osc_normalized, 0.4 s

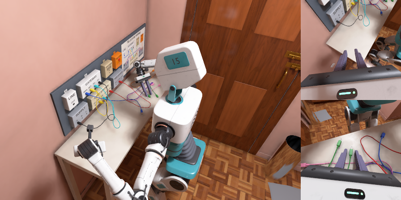R 374 -338 21, -57 30 -76, 47 88 -1, 31. L 330 419 234, 38 -45 -81, -77 -64 0, 31. Base. Camera -147 877 1117, 29 -70 -66, -90 -43 6

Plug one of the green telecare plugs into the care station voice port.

[-0.002, 0.001, -0.004, 0.006, -0.005, 0.001, 1.00, 0.000, 0.000, 0.000, 0.000, 0.000, 0.000, 0.52, 0.000, 0.000, 0.000]
